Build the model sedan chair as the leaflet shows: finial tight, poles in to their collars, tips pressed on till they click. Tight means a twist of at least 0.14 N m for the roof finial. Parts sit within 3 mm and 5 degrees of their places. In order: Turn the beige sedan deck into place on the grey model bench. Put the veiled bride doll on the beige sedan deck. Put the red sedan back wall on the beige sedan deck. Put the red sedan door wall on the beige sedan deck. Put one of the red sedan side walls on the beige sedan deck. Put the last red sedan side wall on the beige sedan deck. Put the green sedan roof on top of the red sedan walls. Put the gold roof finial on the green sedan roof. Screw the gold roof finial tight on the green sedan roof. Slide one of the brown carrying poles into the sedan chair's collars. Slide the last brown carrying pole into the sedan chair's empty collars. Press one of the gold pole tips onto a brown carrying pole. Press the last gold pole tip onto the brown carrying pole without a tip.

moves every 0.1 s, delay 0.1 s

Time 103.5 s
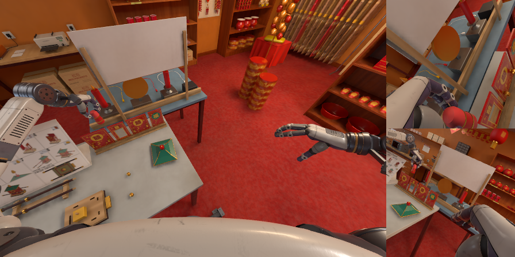C551 R591602310453587510435458564096t515488623i521606624m504606625r487607622l472604602e631595215 L379612356499600501491500400026t515475624i524433625m507434625r490457555l478458550e368576249 E500551

L500496463500502499500e480420461
L501497470499502499500e490404476
L500498470499502500500e500405484
L500498463500502500500
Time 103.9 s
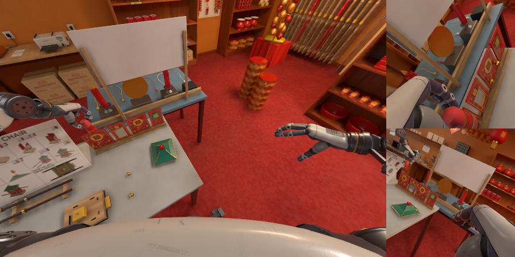C551 R591601310453587510435458564096t515488623i521606624m504606625r487607622l472604602e631595215 L379611343499600500488500401026t515475624i524433625m507434625r490457555l478458550e363552238 E500551

L497499450500502499500
L495500438500502499500
L495503431500502499500
L496508430500503500500
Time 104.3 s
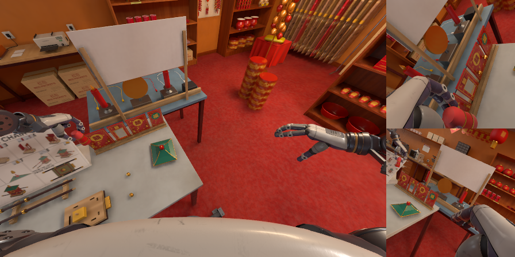C552 R591602310453587510435458564096t515488623i521606624m504606625r487607622l472604602e631595215 L379611325499600500485500401026t515475624i524433625m507434625r490457555l478458550e368523229 E500551

L497516431499503500500
L498524434499503500500
L498531437499503499500
L498537439499504499500
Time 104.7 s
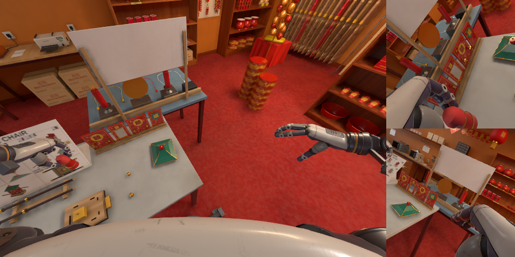C551 R591602310453587510435458564096t515488623i521606624m504606625r487607622l472604602e631595215 L378616298499600501482501402026t515475624i524433625m507434625r490457555l478458550e373518210 E500551

L498542441499504500500
L498544444499504500500
L499544451499503500500t502488498m499507498
L500542459e509529474
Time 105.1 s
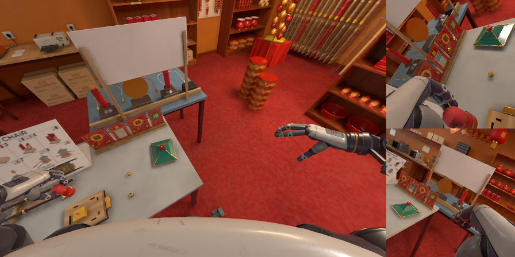C551 R591602310453587510435458564096t515488623i521606624m504606625r487607622l472604602e631595215 L377631276499600501477501403026t515475624i524433625m507434625r490457555l478458550e378529192 E500551

L500536469499502500500e506522483
L499527480e503518491
L499518491e500512496
L500510497e499507500
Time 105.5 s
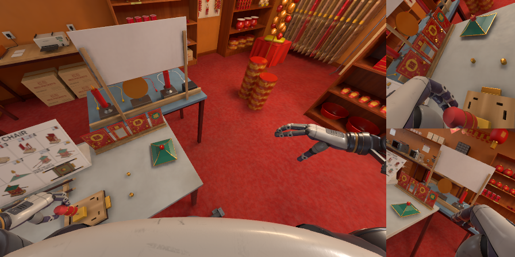C551 R591602310453587510435458564096t515488623i521606624m504606625r487607622l472604602e631595215 L377645263500600500475500403026t516475625i524433625m506435625r490457555l478458550e381540183 E500551

Le499502501
hold
hold
L500500500t500487497i499507499m500505498
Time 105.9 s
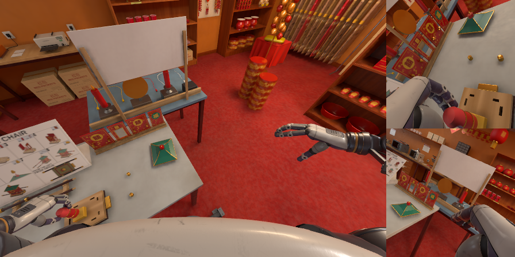C551 R591602310453588510435458564096t515488623i521606624m504606625r487607622l472604602e631595215 L377647262500600500475500403026t516475625i524433625m506435625r490457555l478458550e380541183 E500551

hold
L500502501
L500503501499500501500
L500505502499500502500
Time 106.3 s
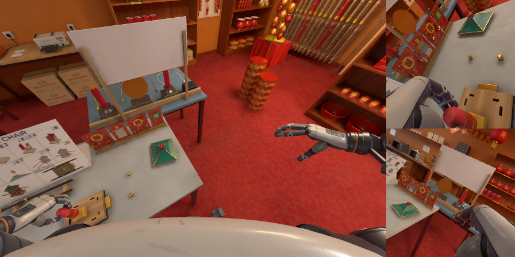C551 R591602310453588510435458564096t515488623i521606624m504606625r487607622l472604602e631595215 L377648262500600500475500403026t516475625i524434626m506435625r490457555l478458550e380541183 E500551

L500505501499500502500
L501505501
L500505500
L500505500
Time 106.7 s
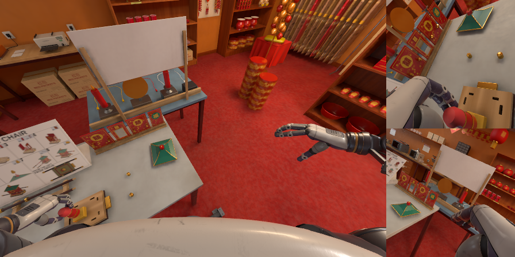C551 R591602310453588510435458564096t515488623i521606624m504606625r487607622l472604602e631595215 L377650262498600499475498403026t516475625i524434626m506435625r490457555l478458550e378541186 E500551

L500500500
L500499499
hold
hold
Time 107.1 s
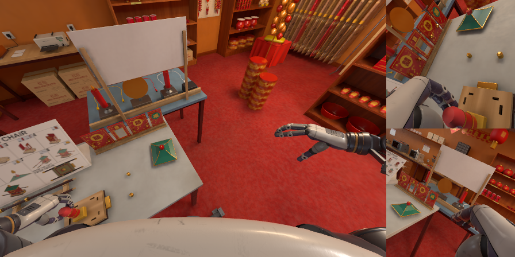C551 R591602310453587510435458564096t515488623i521606624m504606625r487607622l472604602e631595215 L377650263498600499475498403026t515475625i524434626m506435625r490457555l478458550e378541186 E500551

hold
hold
L500496500t500488497
L500494500
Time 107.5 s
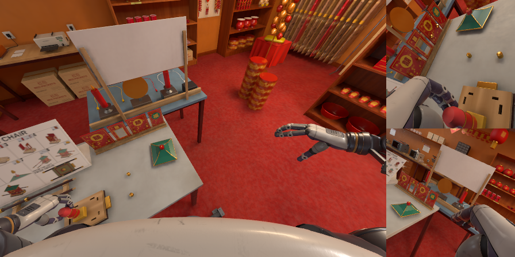C551 R591602310453587510435458564096t515488623i521606624m504606625r487607622l472604602e631595215 L377650262498600499475498403026t515475625i524434626m506435625r490457555l478458550e378541186 E500551

L500494500501500499500
L500498499502500498500
L500502499502500498500
L500503499
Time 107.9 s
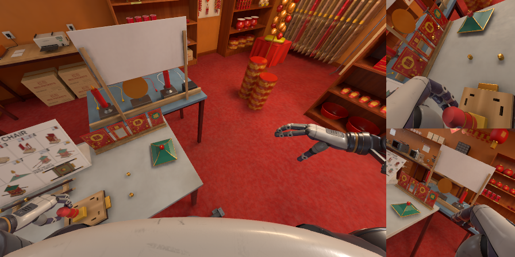C551 R591602310453588510435458564096t515488623i521606624m504606625r487607622l472604602e631595215 L377648262499600500475499403026t515475625i524434626m506435625r490457555l478458550e380541184 E500551

hold
L500501501
hold
hold
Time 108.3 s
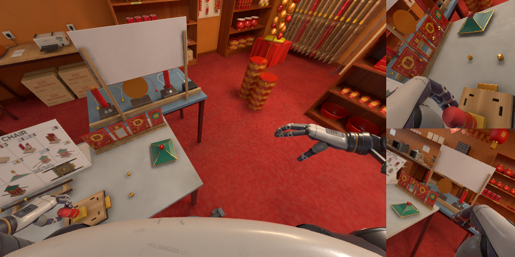C551 R591602310453588510435458564096t515488623i521606624m504606625r487607622l472604602e631595215 L377649262500600501475500403026t515475625i524434626m506435625r490457555l478458550e380543183 E500551

hold
L500501500501500500500
L500503500501500499500
L500504500
L500505500
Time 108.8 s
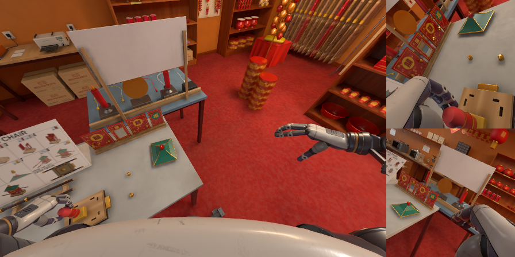C551 R591602310453588510435458564096t515488623i521606624m504606625r487607622l472604602e631595215 L377650262500600501475502403026t515475625i524434626m506435625r490457555l478458550e381545182 E500551

L500505500
L500505500
L500505500
L500505500
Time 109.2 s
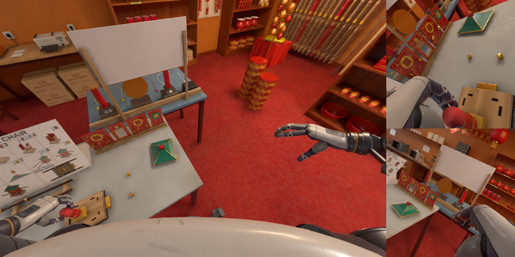C551 R591602310453588510435458564096t515488623i521606624m504606625r487607622l472604602e631595215 L377651262501600501475502403026t515475625i524434626m506435625r490457555l478458550e380546182 E500551

L500505500
L500504500
L500503500
hold
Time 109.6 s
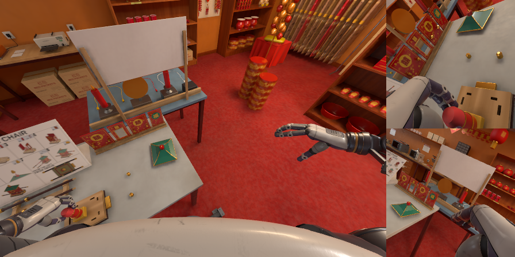C551 R591602310453588510435458564096t515488623i521606624m504606625r487607622l472604602e631595215 L377653262501600501475502403026t515475625i524434626m506435625r490457555l478458550e380548183 E500551

hold
Lt501490498i499505499m501503499
Lt500497500i500502500m500501500
Lt500501500i500499500m500499500
Lt500503500i500497500m499497500
Lt500505500i500495500m500495500
Lt500513499i500484499m500485500r500502504l500502504
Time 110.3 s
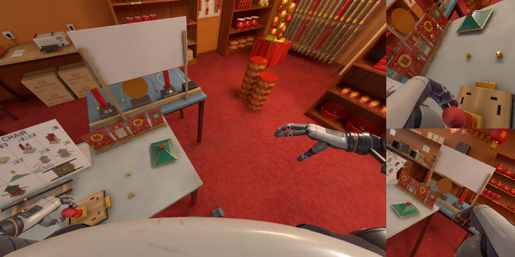C551 R591602310453587510435458564096t515488623i521606624m504606625r487607622l472604602e631595215 L377654262501600501475502403031t515478625i524432626m506432625r490457555l478458550e380548183 E500551

Lt500509499i500488499m501488500l500501503
Lt500506500r500502507l501502506
Li500499500l500501502
Lt500499500r500500502l501502504
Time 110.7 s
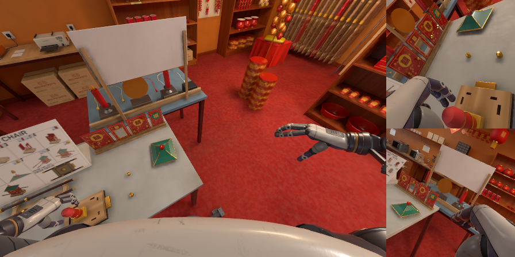C551 R591602310453587510435458564096t515488623i521606624m504606625r487607622l472604602e631595215 L377654262501600501475502403053t515488624i524419625m506420625r490459561l478460555e380548183 E500551

Lr500500502l501501503
Lr500500502
hold
Lr500500502l500500501
hold
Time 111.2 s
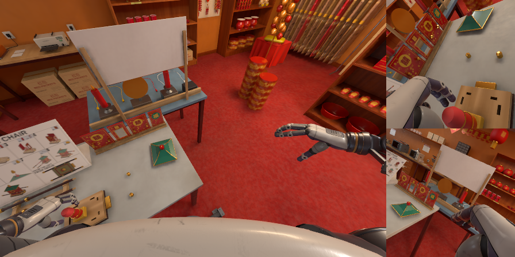C551 R591602310453588510435458564096t515488623i521606624m504606625r487607622l472604602e631595215 L377654262501600501475502403052t515486624i524419625m506420625r490459565l479461559e380548183 E500551

hold
L500483499r500501501
L500466499
L500458499
L500460500
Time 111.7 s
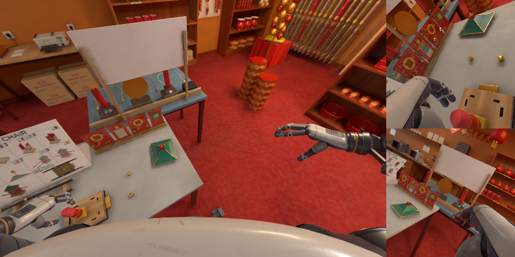C551 R591602310453588510435458564096t515488623i521606624m504606625r487607622l472604602e631595215 L378646262500600502475502403052t515486624i524419625m506420625r490460566l479461559e382544181 E500551

L500458500e513473492
L500454500e517472489
L500450500e520472487
L500448500e522474486
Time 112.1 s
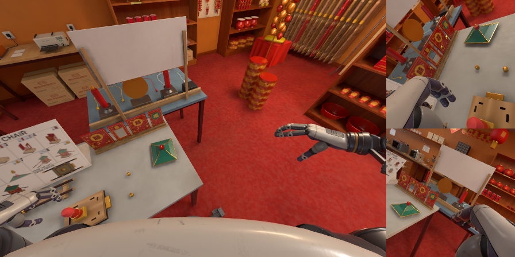C551 R591602310453588510435458564096t515488623i521606624m504606625r487607622l472604602e631595215 L377626262500600501475501403052t515486624i524419625m506420625r490460566l479461559e389530176 E500551

L500448500e521477488
L500454500e520482488
L500465500e515488492
L500477500e510493495
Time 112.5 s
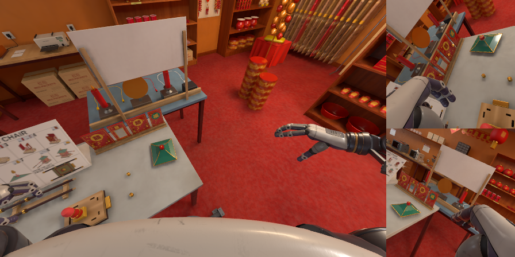C551 R591602310453587510435458564096t515488623i521606624m504606625r487607622l472604602e631595215 L377610262500600501475501403052t515486624i524419625m506420625r490460566l479461559e395524173 E500551

L500489500e505496497
hold
hold
hold
hold
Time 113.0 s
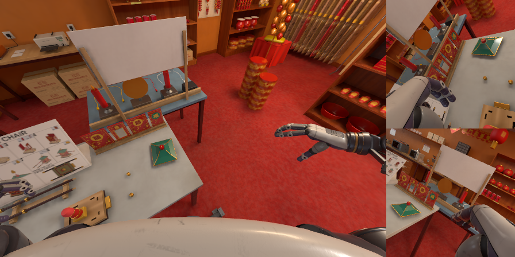C551 R591602310453588510435458564096t515488623i521606624m504606625r487607622l472604602e631595215 L378606262501600501475502403052t515486624i524419625m506420625r490460566l479461559e398522172 E500551

hold
L500499501500501500500
L500498503500502501500
L500497507499504501500
L501496510498506502500
L502495514497508503500
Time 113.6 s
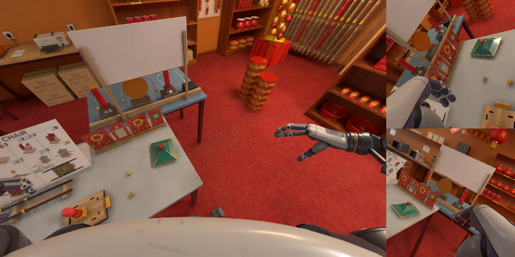C551 R591602310453587510435458564096t515488623i521606624m504606625r487607622l472604602e631595215 L378605264499600500470500405052t515486624i524419625m506420625r490460566l479461559e395521174 E500551

L504494518496509503500e485488521
L507494523496511503500e481487527
L510494526496514503500e479489530
L513494529496516503500e478492533
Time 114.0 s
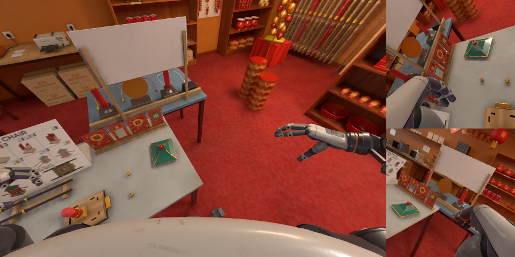C551 R591602310453588510435458564096t515488623i521606624m504606625r487607622l472604602e631595215 L379602271495600496459494409052t515486624i524419625m506420625r490460566l479461559e391518180 E500551

L517495532496517503500e477494537
L522497534496518502500e476497541
L528499536496519501500e475501544
L533501536496519500500e475506547
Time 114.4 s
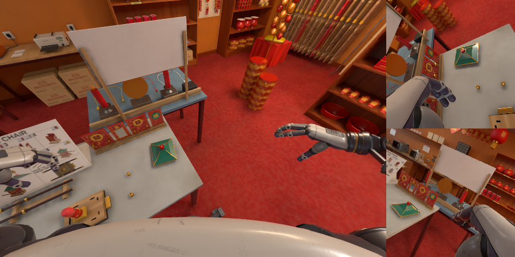C551 R591602310453588510435458564096t515488623i521606624m504606625r487607622l472604602e631595215 L388601285490599492437487424052t515486624i524419625m506420625r490460566l479461559e379515199 E500551

L537502536497520499500e476510549
L541503535498520497500e476518548
L545504532499519495500e479523547
L548504529500518494500e481529545
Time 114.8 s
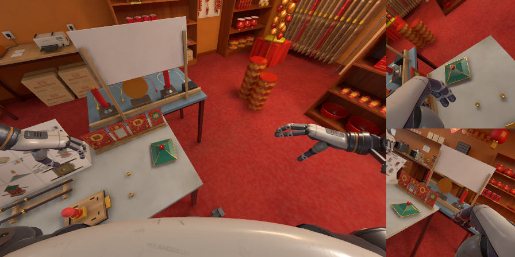C551 R591602310453588510435458564096t515488623i521606624m504606625r487607622l472604602e631594215 L401602297490599491420486441052t515486624i524419625m506420625r490460566l479461559e372519213 E500551

L549503525501516492500e484534541
L547501522501514490500e486540536
L545500519502512489500e489543531
L541499517502510488500e492547527
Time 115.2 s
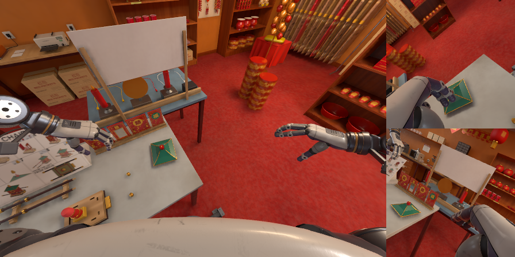C551 R591602310453588510435458564096t515488623i521606624m504606625r487607622l472604602e631595215 L419602307499600492409496459052t515486624i524419625m506420625r490460566l479461559e365532229 E500551

L536497514503507487500e495551520
Re500499500 L529495512503504486500e498553512
L522493510503501487500e501553505
L513495507502498487500e504552499
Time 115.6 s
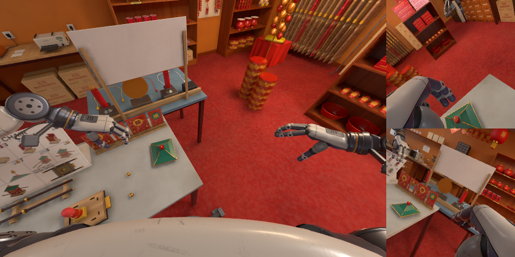C551 R591602310453588510435458564096t515488623i521606624m504606625r487607622l472604602e631594215 L433601312516599496406513467052t515486624i524419625m506420625r490460566l479461559e363551238 E500551

L506494506502496487500e506550492
L498496504502494488500e509547488
L492497503501492489500e510544482
L486499500500490490500e512540479
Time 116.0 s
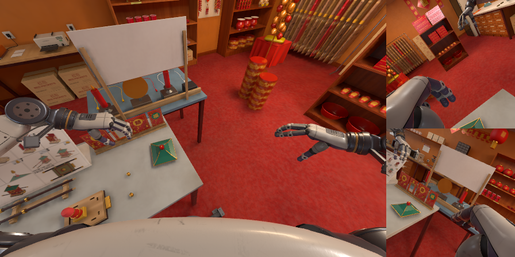C551 R591602310453587510435458564096t515488623i521606624m504606625r487607622l472604602e631594215 L435599315532595500412529463052t515486624i524419625m506420625r490460566l479461559e365571236 E500551

L482501498500490491500
L479502496500489493500
L477503494499489494500
L476504492498489495500
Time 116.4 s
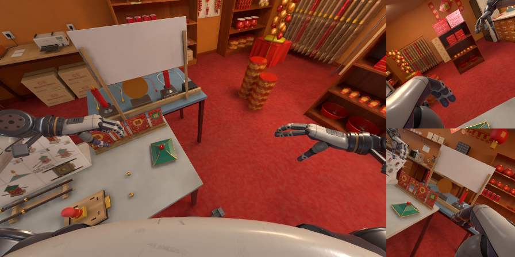C551 R591602310453587510435458564096t515488623i521606624m504606625r487607622l472604602e631594215 L429599314542590505422539451052t515486624i524419625m506420625r490460566l479461559e370585227 E500551

L477505491498490496500
L479505492498491497500
L482505492499493498500
L485504493499494498500
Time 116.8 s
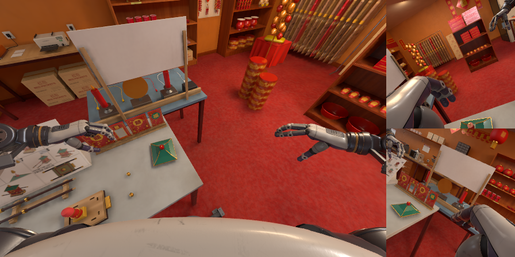C551 R591602310453587510435458564096t515488623i521606624m504606625r487607622l472604602e631594215 L420601311546588509432542440052t515486624i524419625m506420625r490460566l479461559e375592218 E500551

L488503494499495499500
L492502496
L496501498499498500500
hold
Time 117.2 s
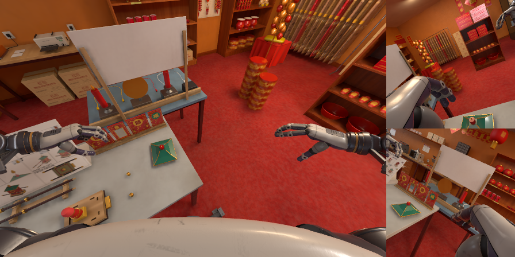C551 R591602310453587510435458564096t515488623i521606624m504606625r487607622l472604602e631594215 L416602309547588511436542436052t515486624i524419625m506420625r490460566l479461559e378595213 E500551

L500500500
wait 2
L507507523499490504500t500488500i500512500m500512500
L515514547497479507500e484480519
L520519562496473509500t500489500i500512500m500512500
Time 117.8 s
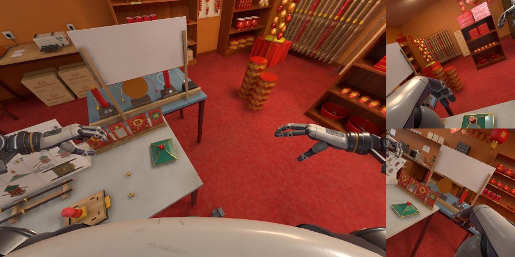C551 R591602310453588510435458563096t515488623i521606624m504606625r487607622l472604602e631594215 L416603311545588512438541433048t515485624i524421626m506422625r490460566l479461559e378595214 E500551

L520519562496473509500t500497500
L517515551497477507500t500498500i500503500m500503500
L513511539498482505500t500498500
L509509530498486504500t501497499i499503499m500502499r500500499e499496535
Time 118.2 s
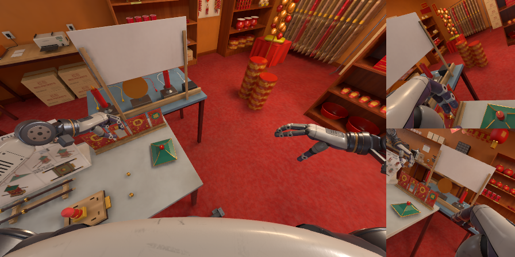C552 R591602310453588510435458564096t515488623i521606624m504606625r487607622l472604602e631594215 L423610333530594519460530413026t515475624i524433626m506433625r490460566l479461559e368579228 E500551

L508508529498486504500t500498500i500501500m500501500r500499500e512530531
L511511536497484504500t500498500i499502500m500502500e526555539
L514514546496480505500t500494499i500503499m500503499r500500498l500499498e537560552
L517516554494477506500t500500501i500499500m500499500r500501500l501500500
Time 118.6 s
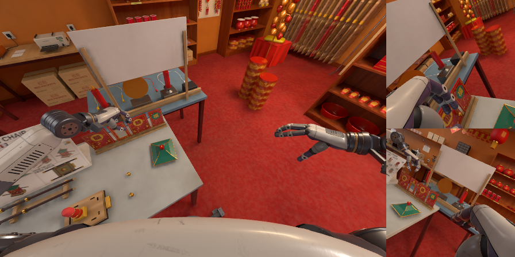C551 R591602310453588510435458563096t515488623i521606624m504606625r487607622l472604602e631594215 L426614346521596520477525406022t515472624i524435625m506435625r490460566l479461559e371586242 E500551

L519518561492474506500l500500501
L520519564491472506500t500503501r500500501
L521520566491472505500
L520520565491472504500
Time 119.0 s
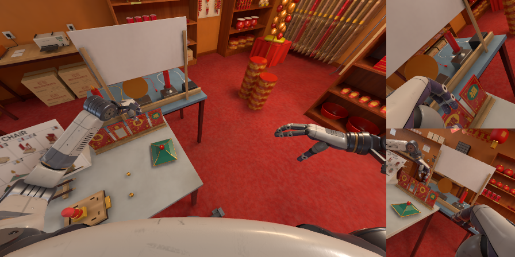C551 R591602310453588510435458564096t515488623i521606624m504606625r487607622l472604602e631594215 L432621368509599515507514401022t515472625i524434625m506434625r490460566l478461560e390603268 E500551

L518521560491474504500
L515522552492477503500
L511521540494482502500
L507520528496487501500
